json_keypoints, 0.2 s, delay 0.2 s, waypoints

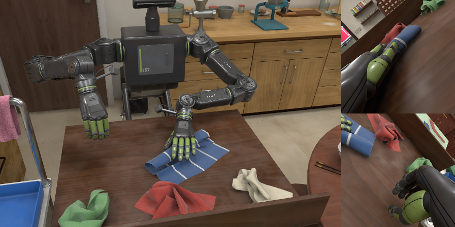R 540 -256 889, 0 0 -100, 96 27 0, 20, tips 15 29 124, 21 64 125, 4 64 125, -13 65 122, -27 67 109. L 562 -1 754, 46 -15 -88, -85 23 -48, 29, tips 55 -104 75, 26 -142 97, 4 -154 102, -18 -145 98, -40 -123 85. Base. Camera 1386 -207 1496, -82 18 -54, 20 98 1
{"right": {"points": [539.1, -256.0, 1008.9, 520.3, -261.7, 888.8, 559.0, -251.1, 889.0], "thumb": [14.6, 29.3, 124.2], "index": [20.9, 64.4, 125.2], "middle": [4.2, 64.4, 125.4], "ring": [-12.7, 64.8, 121.6], "little": [-27.1, 66.7, 109.4]}, "left": {"points": [507.2, 16.8, 859.2, 541.8, 4.7, 742.3, 583.2, -6.5, 765.9], "thumb": [55.0, -103.9, 74.7], "index": [26.4, -142.0, 97.5], "middle": [4.4, -153.7, 101.6], "ring": [-17.9, -144.7, 97.6], "little": [-39.8, -122.7, 85.2]}, "base": [0.0, 0.0, 0.000]}

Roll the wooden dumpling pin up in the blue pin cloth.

{"right": {"points": [538.6, -256.8, 1008.1, 519.0, -262.5, 888.1, 558.6, -251.8, 888.1], "thumb": [14.8, 29.0, 124.1], "index": [20.9, 64.3, 125.1], "middle": [4.2, 65.0, 125.1], "ring": [-12.8, 64.9, 121.6], "little": [-27.9, 65.8, 109.1]}, "left": {"points": [508.4, 16.9, 858.1, 542.6, 4.8, 741.1, 584.3, -6.6, 764.8], "thumb": [54.6, -103.8, 75.3], "index": [26.5, -141.8, 97.7], "middle": [4.3, -153.3, 101.7], "ring": [-18.0, -144.4, 98.1], "little": [-39.4, -122.5, 85.6]}, "base": [-0.1, 0.3, 0.000]}
